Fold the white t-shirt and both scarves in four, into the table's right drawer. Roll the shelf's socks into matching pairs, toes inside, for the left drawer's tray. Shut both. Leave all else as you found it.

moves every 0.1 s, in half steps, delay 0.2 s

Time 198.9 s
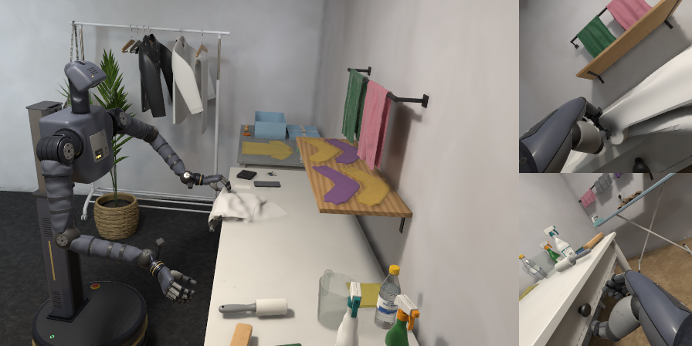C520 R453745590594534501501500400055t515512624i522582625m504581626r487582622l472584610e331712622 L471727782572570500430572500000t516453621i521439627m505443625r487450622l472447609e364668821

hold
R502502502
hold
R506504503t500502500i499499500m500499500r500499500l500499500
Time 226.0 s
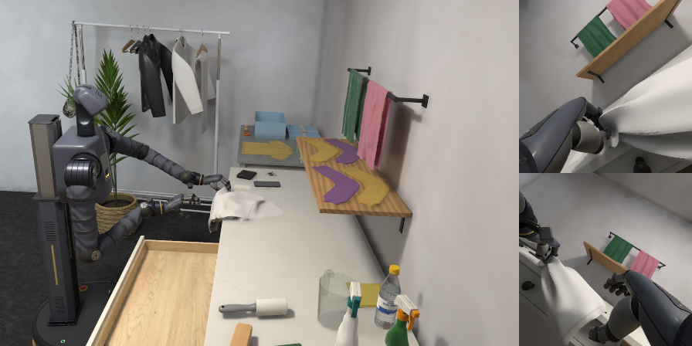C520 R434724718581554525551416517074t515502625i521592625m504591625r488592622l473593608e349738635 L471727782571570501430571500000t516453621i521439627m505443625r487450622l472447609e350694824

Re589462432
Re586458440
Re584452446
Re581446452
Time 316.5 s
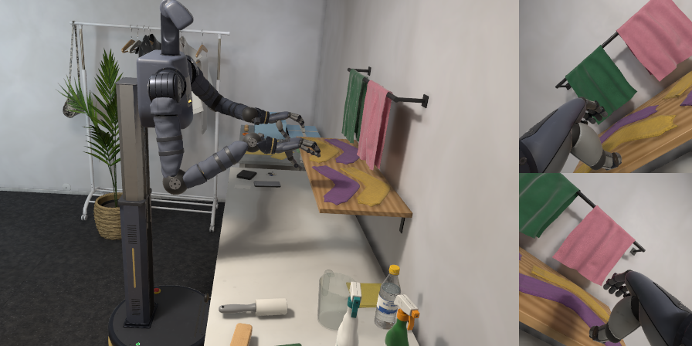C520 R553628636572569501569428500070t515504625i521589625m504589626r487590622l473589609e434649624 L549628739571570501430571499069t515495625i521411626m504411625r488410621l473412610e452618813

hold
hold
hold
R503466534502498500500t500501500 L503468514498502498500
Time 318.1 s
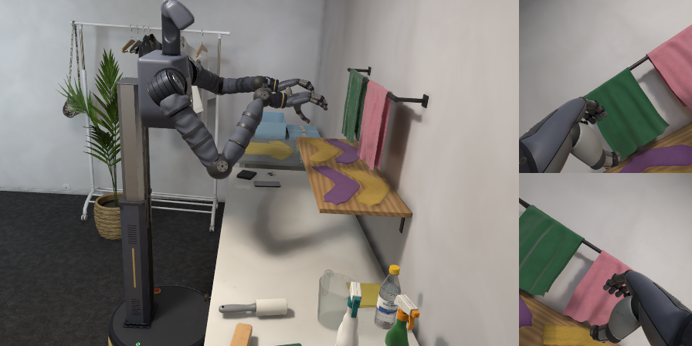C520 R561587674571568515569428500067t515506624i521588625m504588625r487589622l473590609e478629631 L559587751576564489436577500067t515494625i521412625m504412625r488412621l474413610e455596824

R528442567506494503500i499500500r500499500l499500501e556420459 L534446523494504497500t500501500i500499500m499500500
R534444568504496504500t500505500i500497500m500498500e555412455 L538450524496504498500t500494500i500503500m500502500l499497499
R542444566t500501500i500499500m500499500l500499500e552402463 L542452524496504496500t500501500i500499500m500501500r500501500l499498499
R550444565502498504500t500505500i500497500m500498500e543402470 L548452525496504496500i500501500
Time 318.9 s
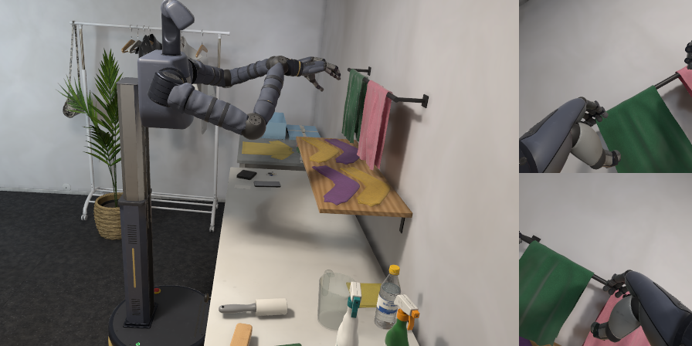C520 R577562701567571522573432500061t515510624i521585625m504586626r487587622l474585610e502590640 L577563759578559481440580500063t515492625i521414626m504414625r488413621l473415610e466586821

R578452562502498504500i500499500r500499500l499504499 L567462519498504498500t500501500i500499500m500501500r500501500
R579456560502498504500l499504499e506420523 L567466517498504498500t500495500i500503500m500502500
R579460558504498504500l499504499e499406514 L563470516498504498500t500501500i501500500m500499500
R558470540l499503499e498430498 L545480512i500501500m500499500
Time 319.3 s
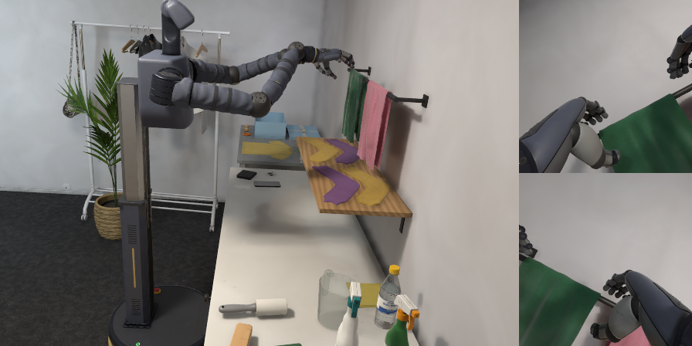C520 R593551713564573523575434500063t515508624i521586625m504586626r487586622l473586610e503572655 L591553762579557477441581500061t515491625i521414626m504415625r488414621l473416610e475580815

R526486521 Li500499500m500499500
hold
hold
L502504504
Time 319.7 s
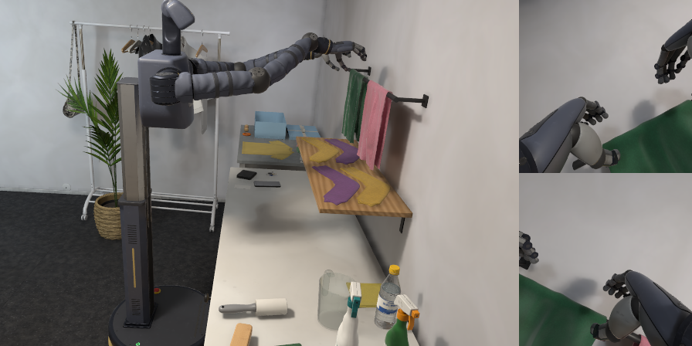C520 R601545719562574525577436500062t515508624i521586625m504586626r487586622l473588610e501560662 L598550763579557476442581500061t515491625i521415626m504414625r488414621l473415610e478577812

hold
R509504509 L505504507
R511502509 L507504507
hold
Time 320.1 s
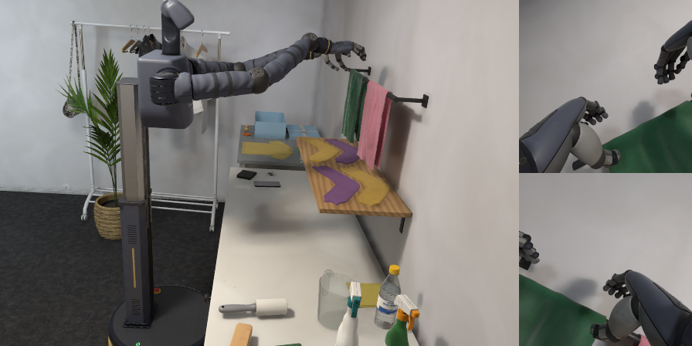C520 R601545718563574525576435500062t515508624i521586625m504586626r487586622l473588610e501560662 L598549763579556476442581500062t515491625i521415626m504414625r488414621l473415610e478577812

L504504502
hold
R508502505
R509504507r500499500l500500499 L504506504r500502500l499497499
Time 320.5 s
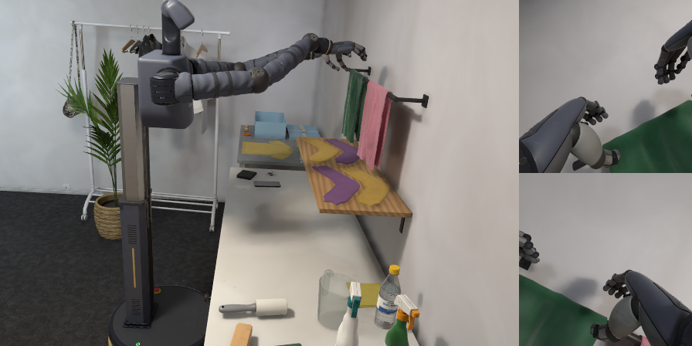C520 R602545719563574525576435500062t515508624i521586625m504586626r487586622l473588610e501560662 L598549763579556476442581500062t515491625i521415626m504414625r488414621l473415610e479577812

R519518508t500505500i500497500m500499500l500499499 L518516506t500496500i500502500m500501500l499498499
R531532509t500502500m500497500r500498500l500501499e513510451 L534528505t500498500m500503500r500502500l499496499
R539540510t500504500i500498500m500499500r500498500l499500499e512506455 L540536504t500497500m500501500r500502500l499499499
R541538510i500498500m500498500r500498500l499504499e510506461 L540532502i500502500m500502500r500502500l500496499
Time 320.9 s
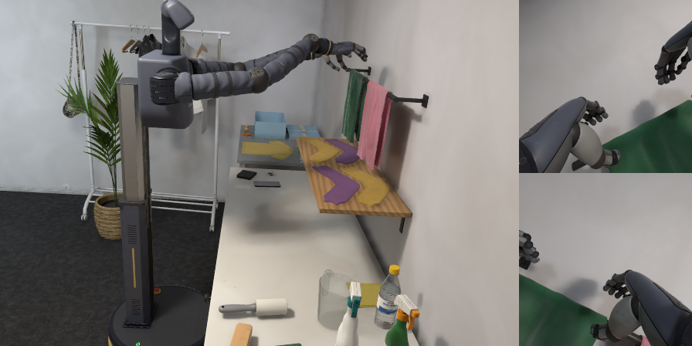C520 R603548719563574525576435500060t515510624i521584625m504585626r487585622l473584611e501560663 L600551763579556476442581500060t515490625i521416626m504415625r488415621l473416611e480577810

R537532510t500503500i500498500r500498500l499500499e510506463 L536528503t500498500r500502500l500502499
R531526509t500501500m500498500l499505498e510504459 L532524505t500493500i500504500m500502500
R521516510t500504500i500497500l499500499e513498449 L520516506t500499500i500501500m500501500l500501499
Rt500499500i500499500l499502499e516498439 Lt500501500m500502500
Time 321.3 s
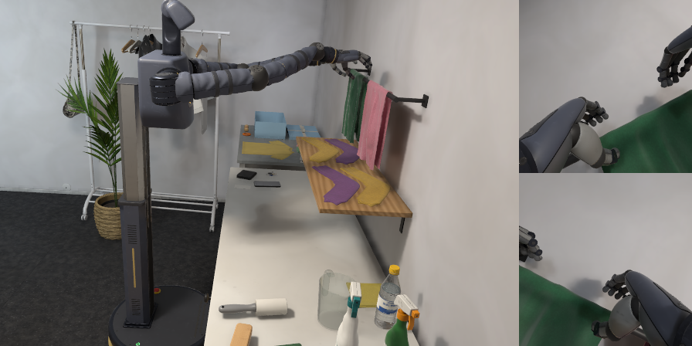C520 R610555718563574525576435500055t515513624i521582625m504583626r487583622l473583611e499558667 L608557763579557476442581500056t515488625i521418626m504417625r488417621l473416610e484577806

R511500509500500500500l499501498e519494433
Ri500501500e517492431
R511500507e519488431
Re517486431
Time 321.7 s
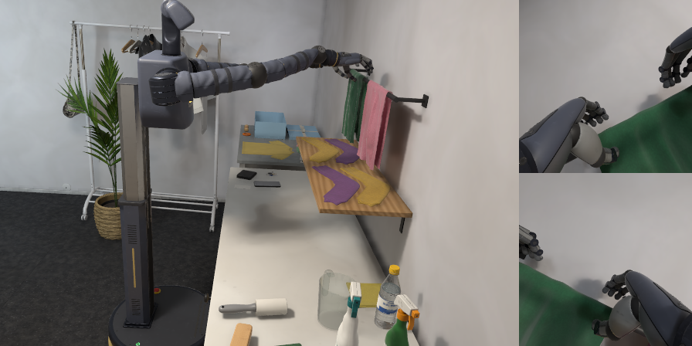C520 R611556719563574525576435500053t515513624i521580625m504582626r487582622l473582611e499555667 L609558763579556476442581500053t515487625i521419626m504419625r488418621l473416609e484577806

R515504510t500502500i500499500m500499500r500498500l500499500 L508506505t500498500i500501500m500501500r500502500l500502500
R521512510t500507500i500496500m500498500 L516510506t500493499i500504499m500502499
R527518511500500498500t500501500i500499500m500499500r500497500l500497500 L524516504t500499500i500501500m500501500r500503500l500503500
R531518509t500505500i500497500m500498500l500498500 L526518505t500495500i500503500m500502500
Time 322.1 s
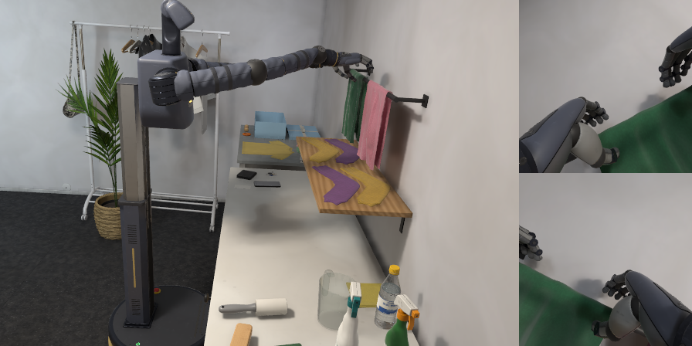C520 R611557719563574525576435500053t515513624i521580625m504582626r487582622l473583609e498554668 L610559763579556476442581500053t515487625i521419626m504419625r488419621l473417609e485577805

R529516509t500500499i500499500m500499500r500497500l500497500 L524516504t500501500i500500501m500500501r500503500l500502500
R523512508t500506499i500497500m500498499 L518510506t500495499i500503500m500501500r500505500l500505500
R517508510500498500500t500500499i500499500m500499500 L512508505t500501500i500501500m500502500r500501500l500501500
R515504508t500505500i500497500m500498500 L508504505t500501500
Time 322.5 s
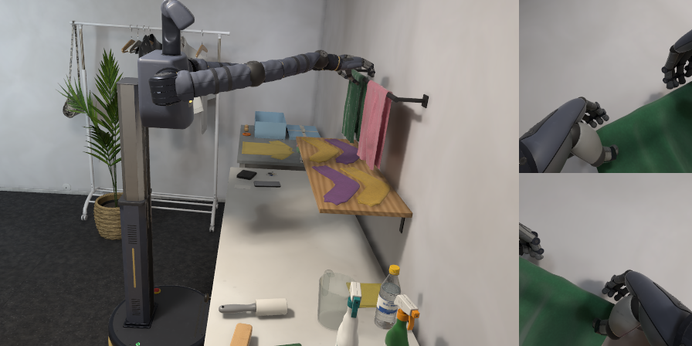C520 R614561718563573525576434500046t515517624i521578625m504580626r487579622l473580609e497556672 L614561763579556476442581500047t515483624i521422626m504421626r488422621l473420609e487576803

Rt500497501i501500500m500498500 Lr500499500
Ri500501500
Rt500499500i500499500r500497500l500498500 Lt500499500i500501500r500505500l500505500
Rt500506500i500497500m500499500 Lt501494500i500503500m500502500r500506500l500506500
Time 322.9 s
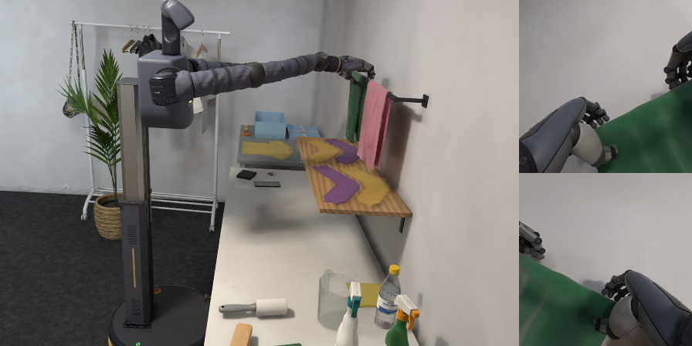C520 R614562718563573526575434500043t515519624i521576625m504578625r487578622l473579609e498557671 L614562763579556476442581500046t515483624i521423625m504423625r488423622l473421609e487576802

Rt500501500i500499500m499500500l500498500 Lt500499500i500501500m500501500r500503500l500503500
Rt500506500i500497500m500498500 Lt500494499i500503499m500502499r500503500l500503500
Rt500501500m500495500r500497500l500497500 Lt500498500i500503500m500504500r499500500l499500500
Rt500504499m500499500r500495500l500495500 Lt500496500m500501500r500503500l500503500
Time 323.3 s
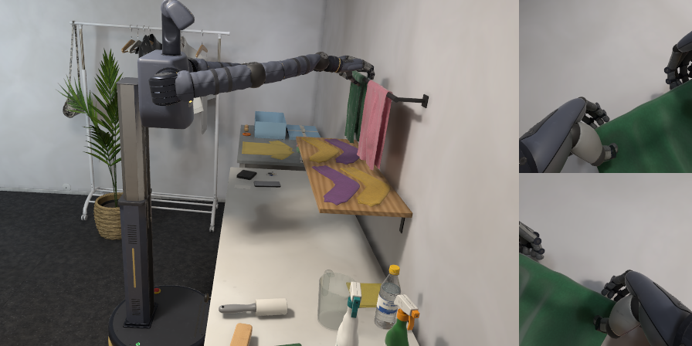C520 R614562718563573526575434500040t515521624i521574625m504577625r487575622l473577609e498557671 L614562763579556476442581500041t515480624i521425625m504424625r488428622l473425609e487576802

Rt500499500m500499500r500498500l500498500 Lt500501500i500500501m500501500r500499500l500499500
Rm500498500 Lt500498500i500501500m500501500r500504500l500504500
Rm500498500r500498500l500497500 Lt500493499i500504499m500503500
Rt500504500i500498500m500499500r500496500l500496500 Lt500498500i500504499m500504500r500501500l500501500
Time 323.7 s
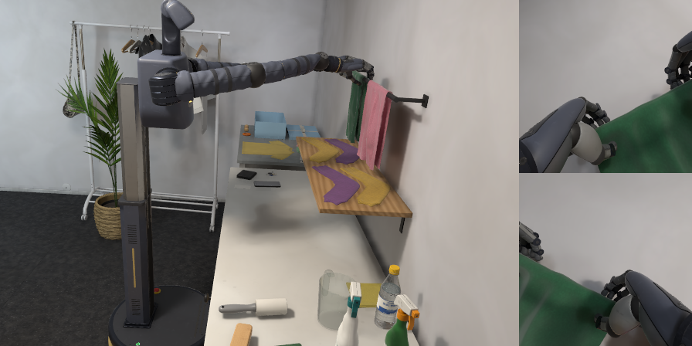C520 R614562718563573526575434500035t515523624i521572625m504574625r487572622l473574609e498557671 L614562763579556476442581500036t515478624i521427626m504426625r488429622l472427609e487576802

Rt500501500m500499500r500498500l500498500 Lt500497500i500503500m500501500r500502500l500502500
Rt500503500r500497500l500497500 Lt500502500i500500501m500501500r500498500l500498500
Rt500499500i500499500r500501500l500501500 Lt500498500i500500501r500503500l500503500
Rt500503500i500498500r500497500l500497500 Lt500501500m500502500r500498500l500498500
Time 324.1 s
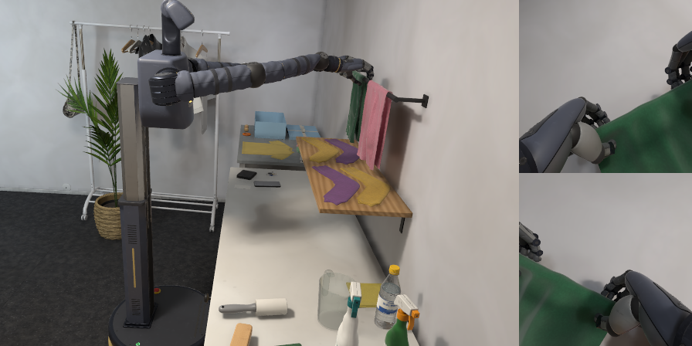C520 R614562718563573526575434500032t515524624i521570625m504572625r487569622l473571609e498557671 L614562763579556476442581500030t515474624i521431625m504429625r487432622l472430609e487576802

Rt500501500m500499500r500499500l500499500 Lt500501500i500501499m500501500r500502500l500502500
Rt500502500i500499500r500497500l500497500 Lt500497500i500504499m500501500r500504500l500504500
Rt500507499i500497500m500498500r500498500l500497500 Lt500500501i500502499m500501500r500501500l500501500
Rt500501500i500498500m500496500r500501500l500501500 Lt500498500i500501500r500503500l500503500
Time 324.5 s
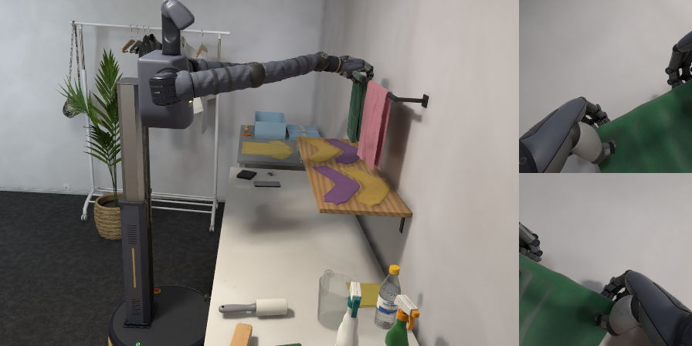C520 R614562718563573526575434500029t515526624i521569625m504571625r488567622l473569609e498557671 L614562763579556476442581500029t515475624i521432625m504430625r487433622l472431610e487576802

Rt500504499i500497500m500499500r500498500l500498500 Lr500498500l500498500
Rt500497500i501500500m500497500r500502500l500502500 Lt500496499r500503500l500502500
Rt500499500i500501500m500499500r500498500l500498500 Lt500499500m500501500r500501500l500501500
Rt500503500i500498500r500497500l500497500 Lt500499500m499500500r500503500l500503500
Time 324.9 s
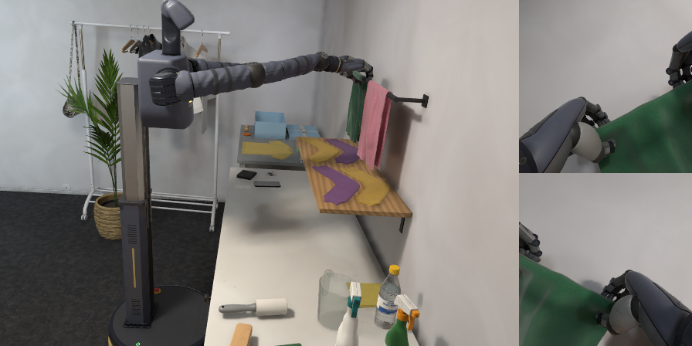C520 R614562718563573526575434500023t515529624i521566625m504569625r488566622l473568609e498557671 L614562763579556476442581500026t515473624i521433625m504431625r487434622l472432610e487576802

Rt500500501i500499500m500499500r500499500l500499500 Lt500494499i500503500m500502500
Rt500502500i500498500r500497500l500497500 Lt500499500i500500501m500501500r500499500l500499500
Rt500499500m500499500r500501500l500501500 Lt500499500i501500500r500501500l501501500
Rt500504499i500498500r500497500l500497500 Lt500494499i500503499m500502500r500502500l500502500
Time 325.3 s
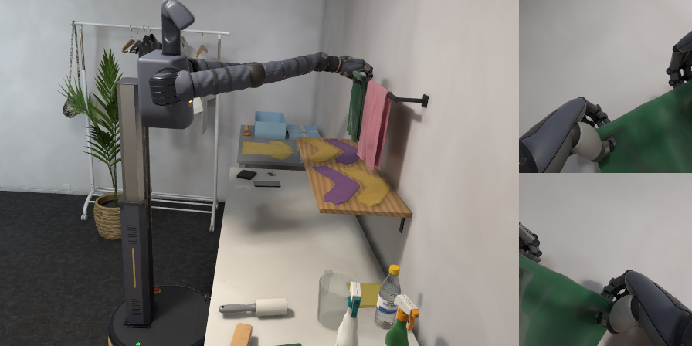C520 R614562718563573526575434500022t515529624i521565625m504567625r487564622l473566609e498557671 L614562763579556476442581500021t515469624i521434625m504433625r487437622l472434610e487576802

Rt500509498i500496499m500498500 Lt500501500i500501499m500499500r500501500l500501500
Rt501514496i500493498m500497499 Lt500496499i500504500m500501500r500502500l500502500
Ri499493498m500497499r500498499l500498500 Lt500500501m500504501r501500500l500500499
Rt501511497
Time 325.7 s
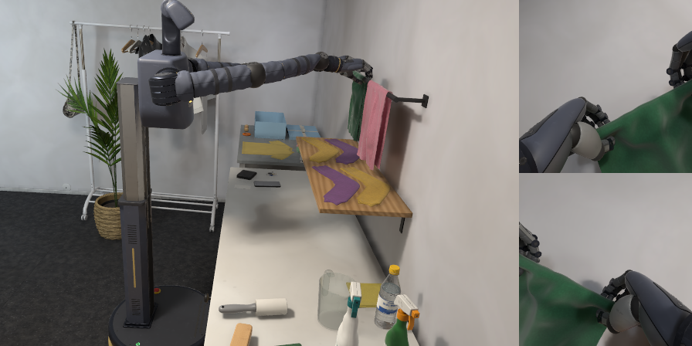C520 R614562718563573526575434500016t515533623i521564625m504565625r487562622l473564609e498557671 L614562763579556476442581500021t515470624i521435625m504433625r487438622l472436610e487576802

Rl500499500 Lt500501500i499500500m499500500r500501500l500501500
Ri500493498m500499500 Lt501492498i500504499m500501499r499504500l500504500
Rt501511497r500497500 Lt501487496i500507498m500503498r499505500l500505500
Ri500492498m500498500 Lt501485496i500509498
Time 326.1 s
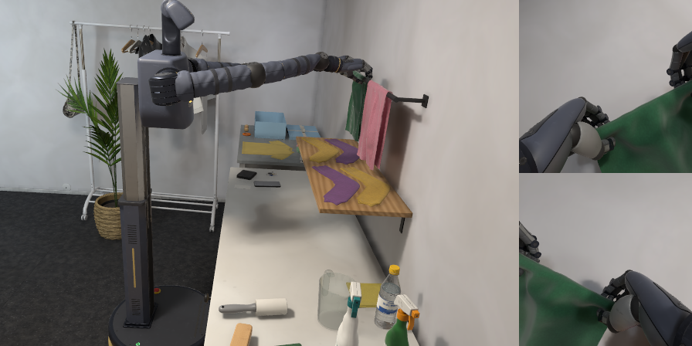C520 R614562718563573526575434501015t515534623i521564625m504564624r487562622l473563609e498557671 L614562763579556476442581500018t515469624i521437625m504436625r488439622l472437609e487576802

Lt501486496m500503499
hold
Lt501487496
Rt501512497
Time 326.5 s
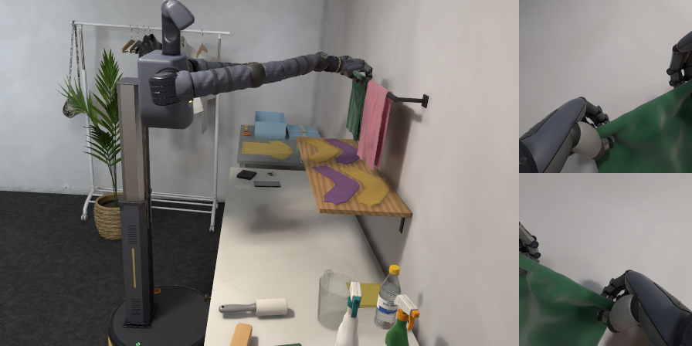C520 R614562718563573526575434501015t515534623i521564625m504563625r487562622l473563609e498557671 L614562763579556476442581500013t515467624i521438625m504439624r487443622l472440609e487576802

Ri500492498r500497499 Lt501491497i499506498
Rm500498499 Lt500495499i499504499m500499501l501500500
Rt501512496i500491498
Rm500497499r501496499 Li500504499
